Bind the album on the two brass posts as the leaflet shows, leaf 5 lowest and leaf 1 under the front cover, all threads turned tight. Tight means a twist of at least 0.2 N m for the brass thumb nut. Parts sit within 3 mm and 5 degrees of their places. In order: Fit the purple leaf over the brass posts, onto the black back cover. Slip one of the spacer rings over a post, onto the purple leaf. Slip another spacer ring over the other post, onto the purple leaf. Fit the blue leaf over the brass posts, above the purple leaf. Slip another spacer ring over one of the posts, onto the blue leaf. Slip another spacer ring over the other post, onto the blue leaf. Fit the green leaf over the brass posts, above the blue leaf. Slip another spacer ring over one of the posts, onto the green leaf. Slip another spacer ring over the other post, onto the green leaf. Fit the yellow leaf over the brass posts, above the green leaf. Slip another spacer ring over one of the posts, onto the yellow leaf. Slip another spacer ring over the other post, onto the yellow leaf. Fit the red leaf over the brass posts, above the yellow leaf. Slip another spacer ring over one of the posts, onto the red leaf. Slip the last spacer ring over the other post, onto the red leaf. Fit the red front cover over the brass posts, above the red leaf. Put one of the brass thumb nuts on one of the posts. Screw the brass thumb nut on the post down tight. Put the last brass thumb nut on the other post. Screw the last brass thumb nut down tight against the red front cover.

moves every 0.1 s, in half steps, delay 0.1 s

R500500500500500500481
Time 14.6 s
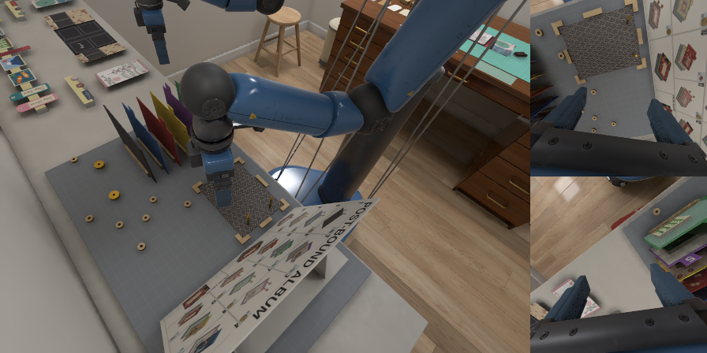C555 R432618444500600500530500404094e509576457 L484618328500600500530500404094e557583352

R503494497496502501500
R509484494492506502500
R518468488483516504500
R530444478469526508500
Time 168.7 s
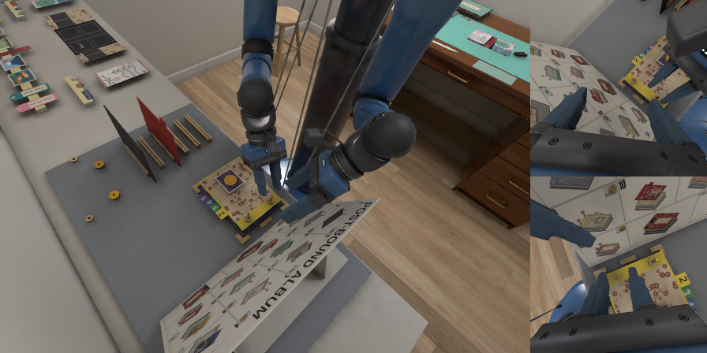C555 R513638339520586453413494451039e504611442 L520620320437577488521531593093e581611394

R430436544478480522529 L433512545512518507460
R425438549477478522500 L418514559516522508460
R423436549477478522500 L411516565519524510465
R425436547477480524500 L407516566519526510500
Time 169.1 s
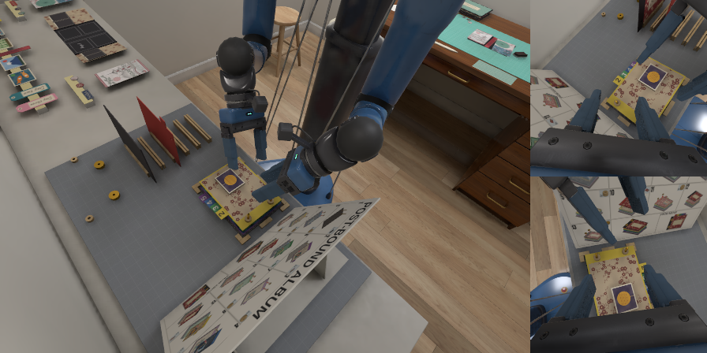C555 R495622351514579440426469441075e503612455 L502623333432573508534521591047e582612389

R427436546477480524500 L406514564519526510500
R425436547477480524500 L406514564521524509500
R425436547477480524500 L409516565521524509500
R425436549479478524500 L409514565519526510500
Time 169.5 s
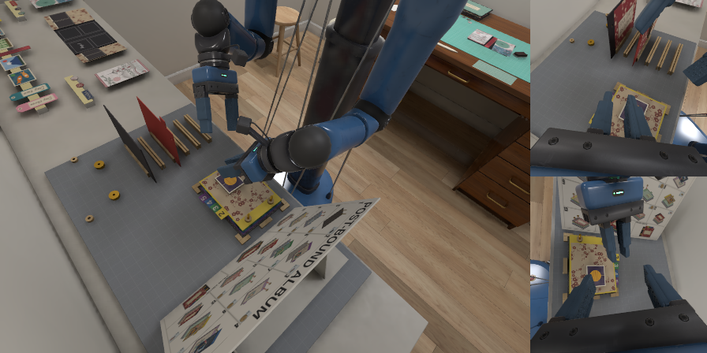C555 R479607361510570429443446438075e504612461 L481627347432566532550511586022e577612381

R425434549477478524500 L409514565519526510500
R425434547477480522500 L409514565519526510500
R427434546477480522500 L410514563519526510500
R427434546477480524500 L417512557519522510500
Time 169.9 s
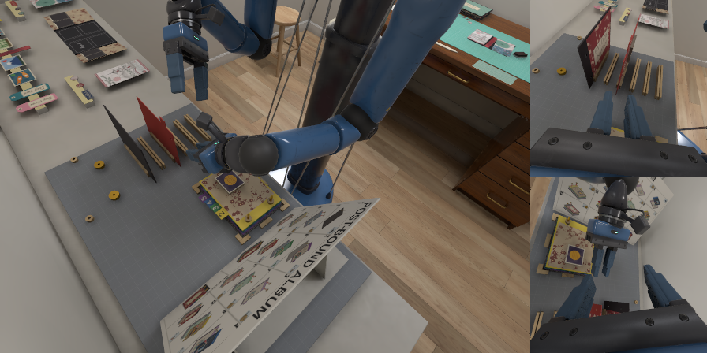C555 R465594371511560421462429441075e503612459 L463630360436557551564504576022e568612375

R427434546477480524500 L429510548516520508500
R433438545480480521500 L452506532510514506500
R441448539481482517500 L474502519505506503500
R459464526486488512500 L490500509502502501500
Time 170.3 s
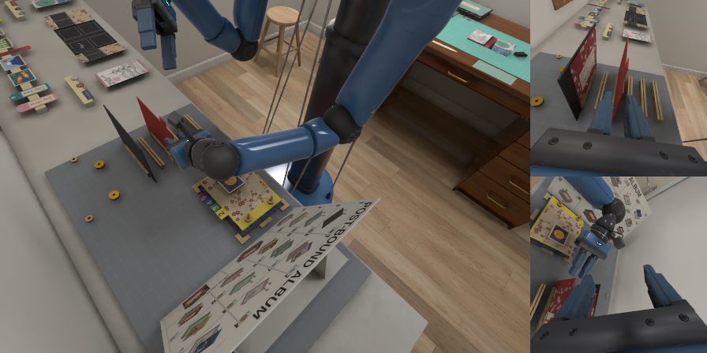C555 R450581382514549414484415450075e492612455 L450632370441548565574500568022e556610369

R479478515494494508500
R493490506
hold
hold
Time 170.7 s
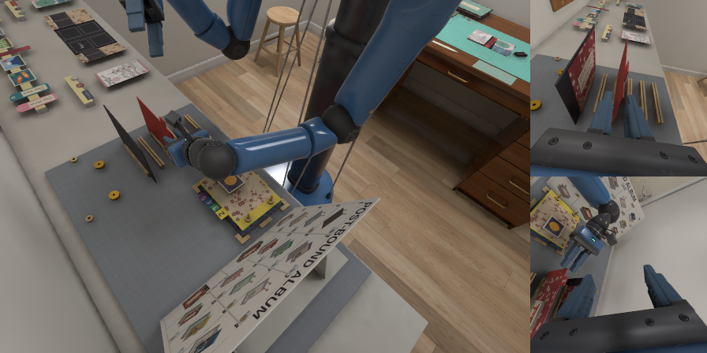C555 R446577385516545412490412453075e486610454 L449632371441547565574500567022e555609369

hold
L499502502
L495504505
R500498500 L490506511
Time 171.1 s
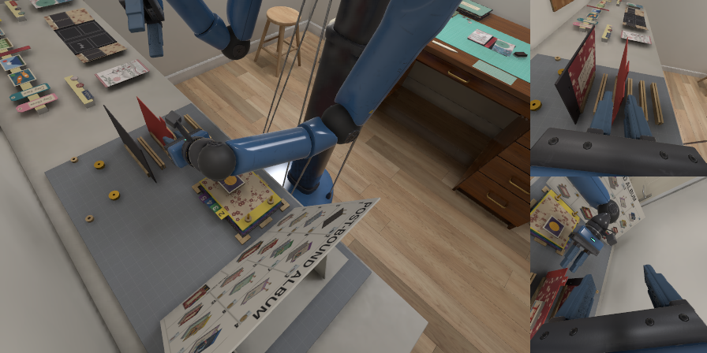C555 R446577385516545412490412453075e486610454 L449632371441547565574500567022e555609369

L487510513
L484512518500500502500
L480514521
L480514519
